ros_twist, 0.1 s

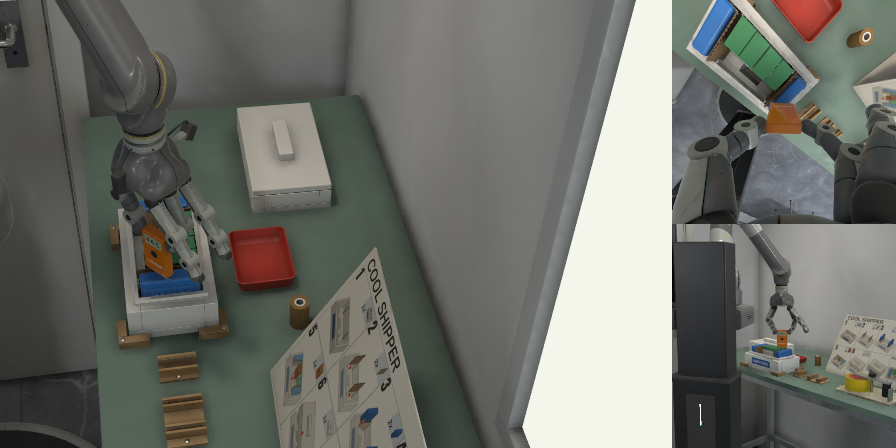R 332 -174 202, 1 -3 -100, 17 -98 3, 44, tips 0 -35 176, 30 111 168, 0 32 178, -30 111 167. Base. Camera -331 -1225 1394, 51 51 -69, 74 -67 4

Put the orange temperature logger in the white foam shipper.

twist: {linear: {x: 0.052, y: 0.111, z: 0.001}, angular: {x: 0.07, y: 0.03, z: -1.03}}
gripper: {position: 0.029}
thumb: {thumb_x: 0.000, thumb_y: 0.000, thumb_z: 0.000}
index: {index_x: 0.000, index_y: 0.000, index_z: 0.000}
middle: {middle_x: 0.000, middle_y: 0.000, middle_z: 0.000}
ring: {ring_x: 0.000, ring_y: 0.000, ring_z: 0.000}
cmd_vel: {linear: {x: 0.000, y: 0.000}, angular: {z: 0.00}}
